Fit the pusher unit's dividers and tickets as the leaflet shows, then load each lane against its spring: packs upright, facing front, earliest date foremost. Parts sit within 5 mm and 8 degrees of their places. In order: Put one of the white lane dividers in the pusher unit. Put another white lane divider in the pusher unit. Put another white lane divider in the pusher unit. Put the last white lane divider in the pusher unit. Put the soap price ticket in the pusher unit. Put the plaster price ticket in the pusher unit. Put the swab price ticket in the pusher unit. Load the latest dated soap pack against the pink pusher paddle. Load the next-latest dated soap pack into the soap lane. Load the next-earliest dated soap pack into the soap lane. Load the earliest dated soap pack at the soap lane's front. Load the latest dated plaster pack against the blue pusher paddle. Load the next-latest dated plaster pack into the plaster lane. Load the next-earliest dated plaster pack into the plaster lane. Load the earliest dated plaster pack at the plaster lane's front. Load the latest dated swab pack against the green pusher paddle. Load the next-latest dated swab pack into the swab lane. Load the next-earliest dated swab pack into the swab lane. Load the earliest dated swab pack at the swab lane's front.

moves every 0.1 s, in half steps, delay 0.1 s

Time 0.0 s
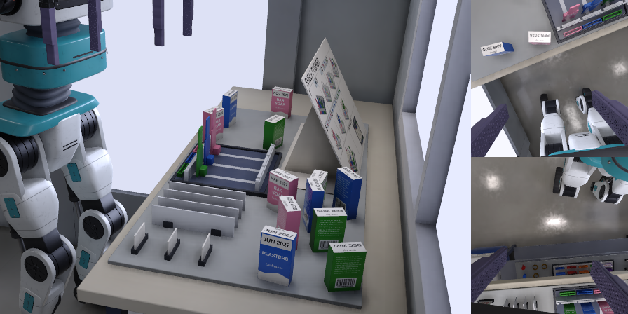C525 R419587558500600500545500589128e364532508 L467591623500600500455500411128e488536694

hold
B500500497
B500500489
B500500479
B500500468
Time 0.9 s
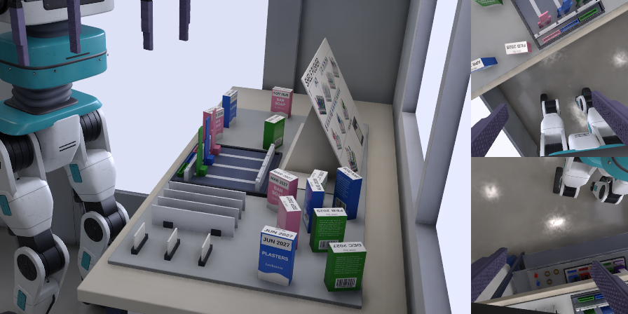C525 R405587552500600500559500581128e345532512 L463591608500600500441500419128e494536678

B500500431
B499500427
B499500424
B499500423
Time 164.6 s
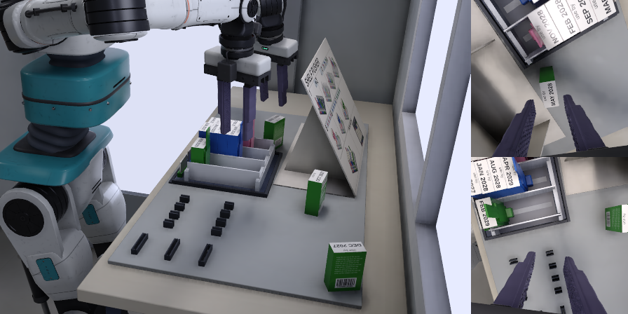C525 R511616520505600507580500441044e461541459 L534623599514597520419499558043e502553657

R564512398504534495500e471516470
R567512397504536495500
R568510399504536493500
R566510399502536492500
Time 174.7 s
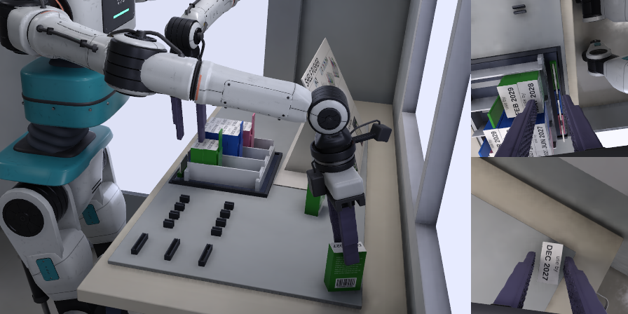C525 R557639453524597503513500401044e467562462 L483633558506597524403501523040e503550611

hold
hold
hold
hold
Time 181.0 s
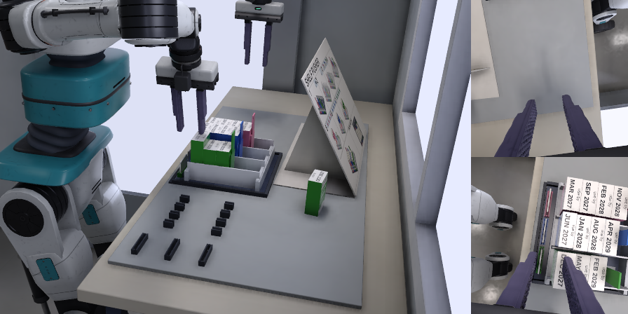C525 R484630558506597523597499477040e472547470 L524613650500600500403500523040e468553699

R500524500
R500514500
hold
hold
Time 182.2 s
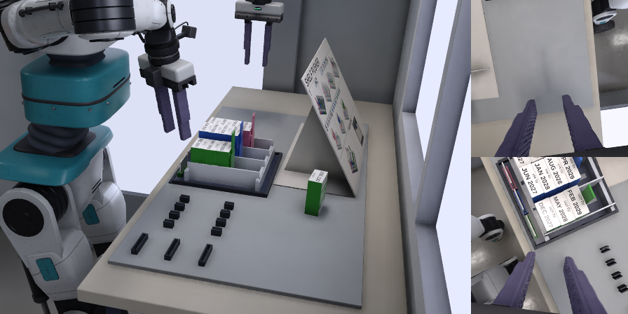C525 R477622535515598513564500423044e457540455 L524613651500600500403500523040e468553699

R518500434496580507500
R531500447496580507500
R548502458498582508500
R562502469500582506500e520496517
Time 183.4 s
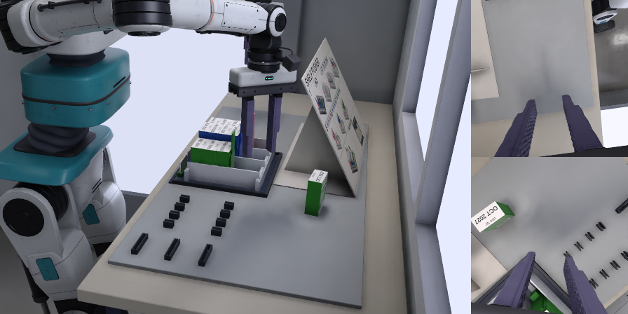C525 R527622518500600495404499471044e472542472 L524613651500600500403500523040e468553699

R608500508505578497500
R605500507506574495500
R588500506505562497500
R566500503503546497500
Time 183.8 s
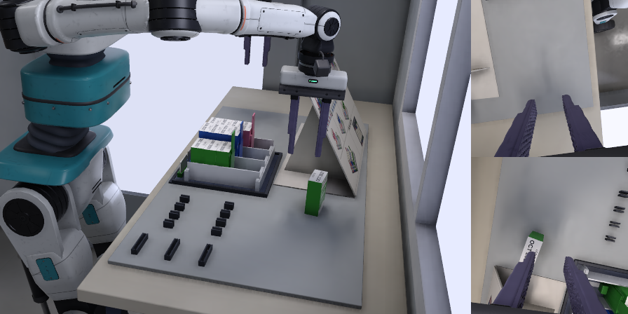C525 R547622519498600499402499522044e480546485 L524613651500600500403500523040e468553699

R537500503501524496500
hold
hold
hold
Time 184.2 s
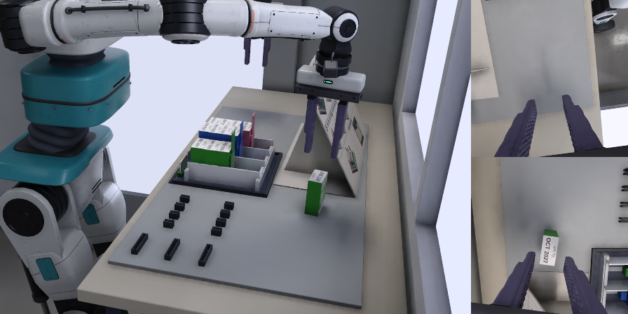C525 R553622520499600501407499537044e483549494 L524613651500600500403500524040e468553699

R502522499
R502546499
R500556500
R500556500
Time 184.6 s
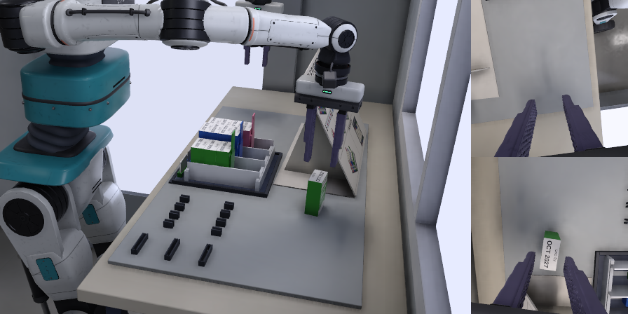C525 R554629520500600500407500537044e484552494 L524613651500600500403500523040e468553699

R500550500
R500540500
R500522500
R501506498498500499500
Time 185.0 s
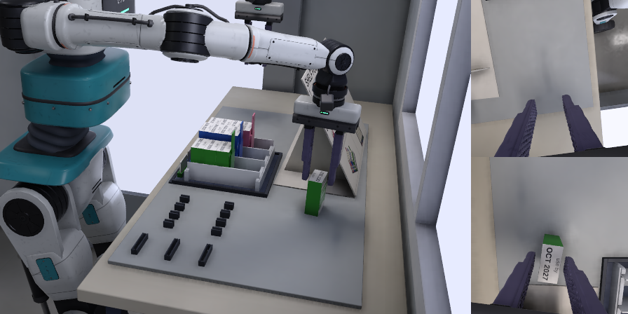C525 R554639520500600500407500536044e484558495 L524613651500600500403500523040e468553699

R501500498
R500500500500500500484
hold
hold
hold
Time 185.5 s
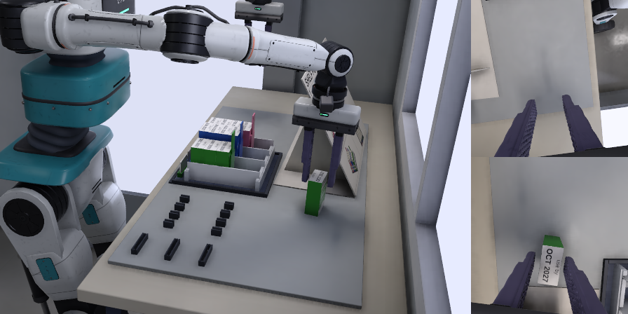C525 R554639520500600500407500536036e484558495 L524613651500600500403500523040e468553699

hold
R500500500500500500497
hold
R500500500500500500496
R500500500500500500509
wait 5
R498468501500498500500
R493432502500492500500
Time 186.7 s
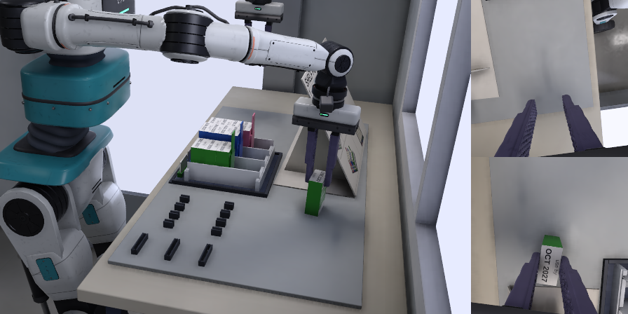C525 R554639520500600500407500536029e484556494 L524613651500600500403500523040e468553699

R476406503500478500500
R454400507498460501500
R434422511498440501500
R418454515498426501500e467452444
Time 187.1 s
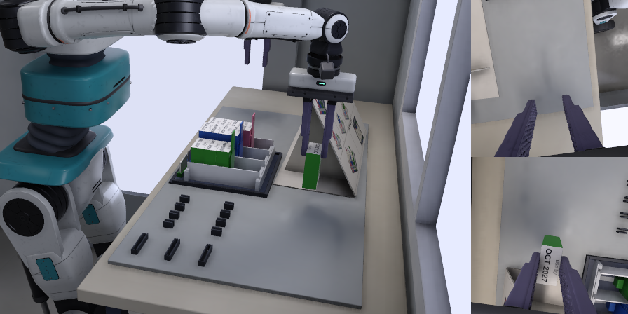C525 R547618521501600499401501514029e479543485 L524613651500600500403500523040e468553699

R412480513498420501500
R412494515498418501500
R412500515498418501500
R411502517496418501500
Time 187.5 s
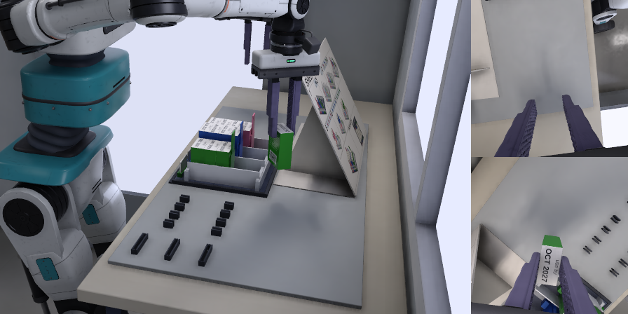C525 R530614524503600497408501461029e473539475 L524613651500600500403500523040e468553699

R413502518496418499500
R414502516498420499500
R413500518500420500500
R413500518500418500500e475496472
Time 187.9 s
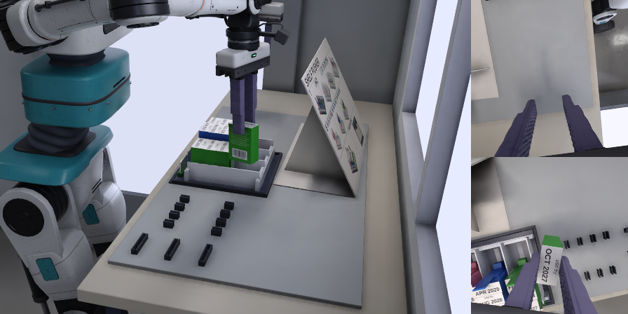C525 R508614528507600497455500410029e465538465 L524613651500600500403500523040e468553699

R415500518499418498500
R416502521499420498500
R420502522501420498500
R425500525502420501500
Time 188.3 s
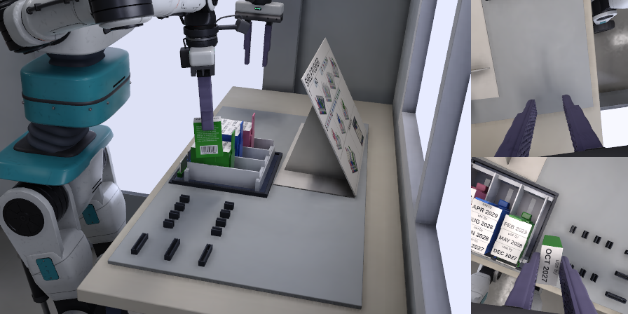C525 R491614532510600501510500400029e462537461 L524613651500600500403500523040e468553699

R436500531502420501500
R447500536502420499500e506504506
R467500546502422499500e519500520
R489502555502424499500e532506533
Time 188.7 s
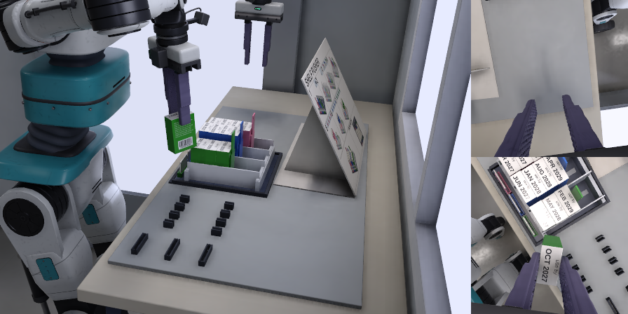C525 R477614539509599508566500425029e461539460 L524613651500600500403500523040e468553699

R511518560502430499500e542520542
R522534557502440499500e542528542
R518548537502462499500
R509552517502482499500
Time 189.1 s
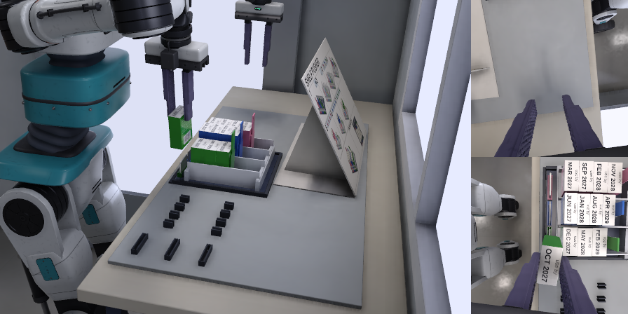C525 R478618552504599512595500469029e470542469 L524613651500600500403500523040e468553699

R503534505
hold
hold
hold
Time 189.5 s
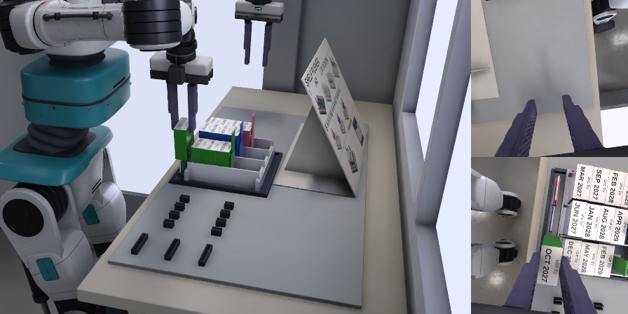C525 R479626554503599514597500477029e473547471 L524613651500600500403500524040e468553699

R523504494499500502500
R545508491
R551506484501500502500
R552504480
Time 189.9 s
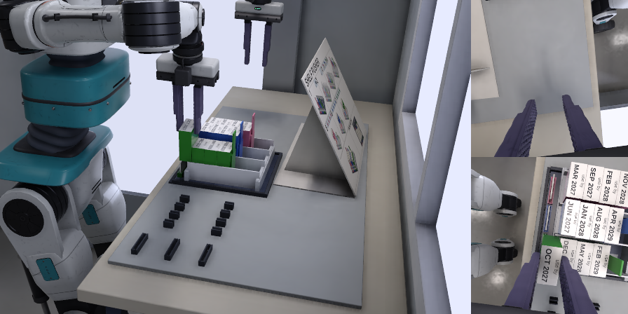C525 R483627553501599514597502477029e472548470 L524613651500600500403500523040e468553699

R533510487497500497500
R516518496492500498500
R508522507487500500500
R507524512483500501500
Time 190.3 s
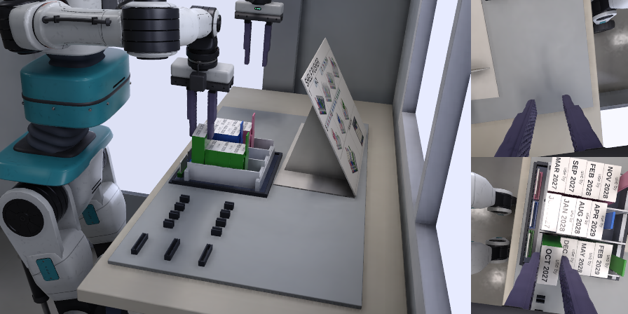C525 R490629551500599512597502477029e474550473 L524613651500600500403500523040e468553699

R502520513483500501500
R497514510487500500500
R498506506494500500500
hold
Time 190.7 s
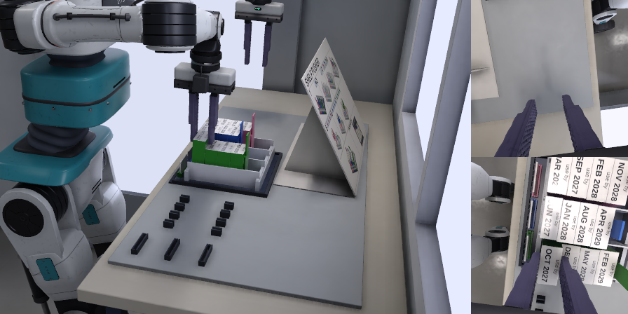C525 R490633554499600501597502477029e479550480 L524613651500600500403500523040e468553699

hold
R502500501501500498511
hold
hold
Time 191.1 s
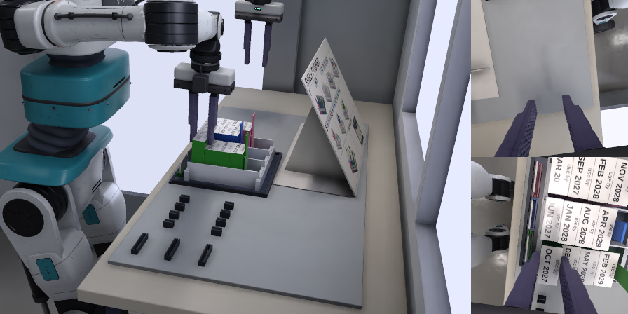C525 R490633554499600500597501477029e479550481 L524613651500600500403500524040e468553699

hold
hold
hold
R498496499
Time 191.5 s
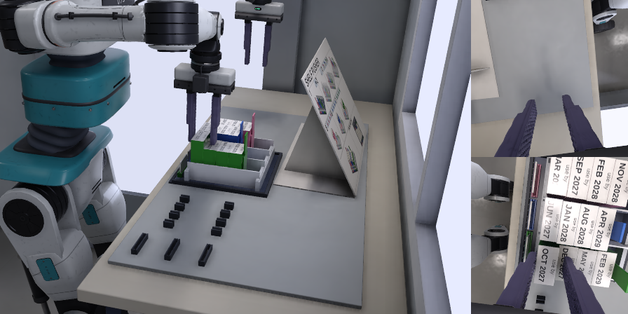C525 R490633554499600500597501477040e479550481 L524613651500600500403500523040e468553699

R498474499
R496454501e494470498
R473462506e496470501
R453484509
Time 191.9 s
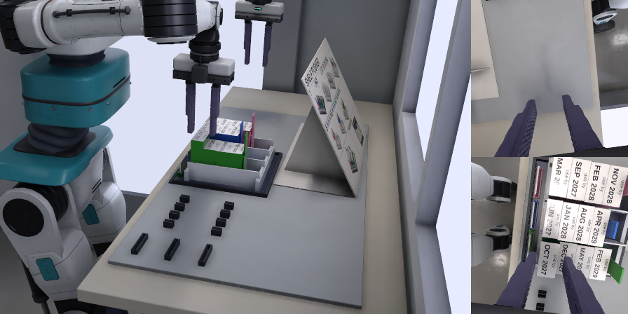C525 R488626554499600501597501477040e478545481 L524613651500600500403500523040e468553699

R465504506
R489518503
R498532501500500500500
R500540500
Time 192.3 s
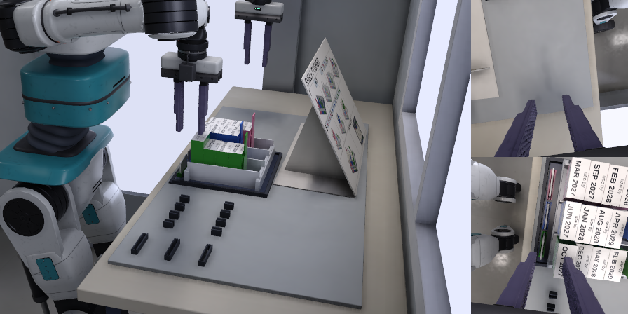C525 R483628555499600500597501477040e478545482 L524613651500600500403500523040e468553699

R498532499
R500518500
R500508500
hold
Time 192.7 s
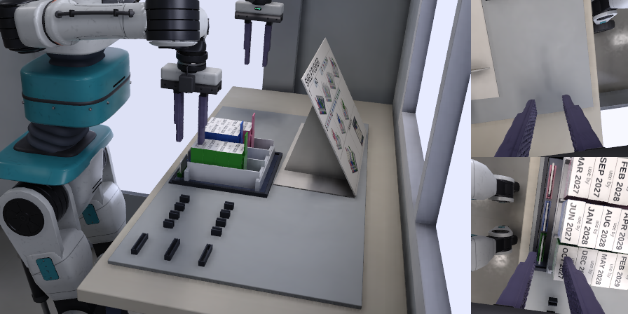C525 R483634555500600500597500477040e479549482 L524613651500600500403500523040e468553699

hold
R501474504
R503444509500500500540
R511418524500500500540
R519406541500500500540
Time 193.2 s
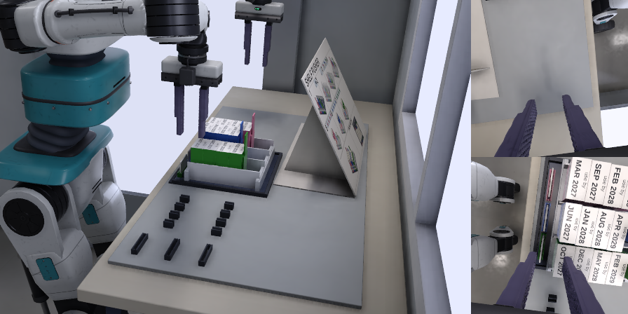C525 R484628556500600500597500477040e479546483 L524613651500600500403500523040e468553699

R525404556500500500540
R528410567499500502540
R531414570499500502540
R530420566500500500540
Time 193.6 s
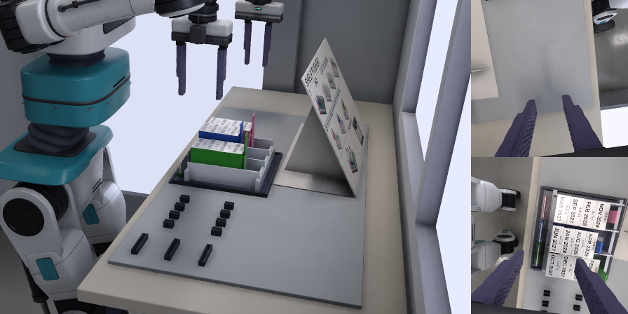C525 R489607568499600500597501477080e480536493 L524613651500600500403500523040e468553699

R524436553501500498540e495466557
R516454536501500498540
R509476517501500498528
R505494506
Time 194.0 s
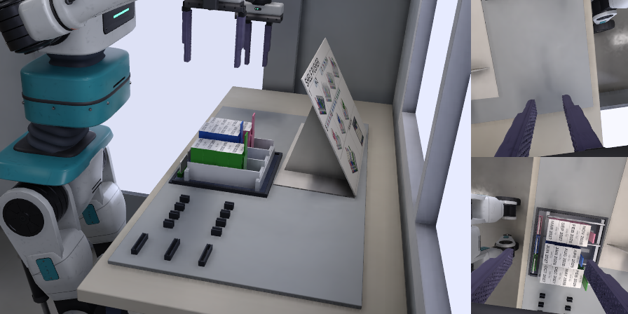C525 R495592580500600500597500477120e480529507 L524613651500600500403500523040e468553699

hold
hold
hold
hold
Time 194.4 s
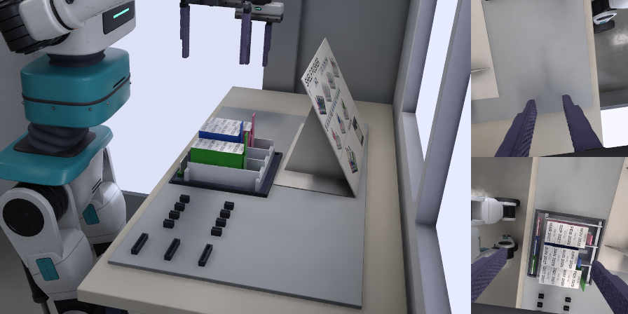C525 R495592581500600500597500477127e480529507 L524613651500600500403500524040e468553699

hold
hold
hold
hold
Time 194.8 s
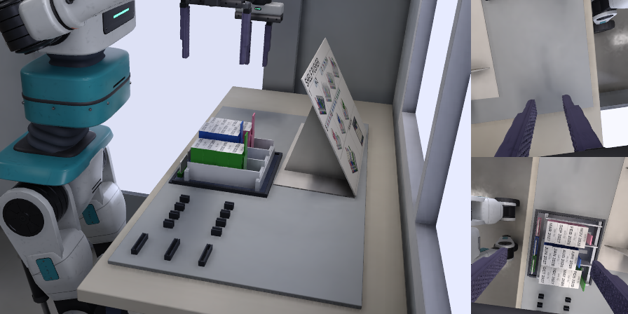C525 R495592580500600500597500477127e480529507 L524613651500600500403500523040e468553699

hold
hold
hold
hold
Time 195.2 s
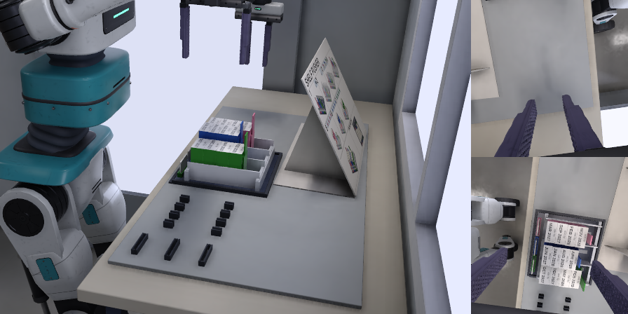C525 R495592580500600500597500477127e480529507 L524613651500600500403500523040e468553699

done
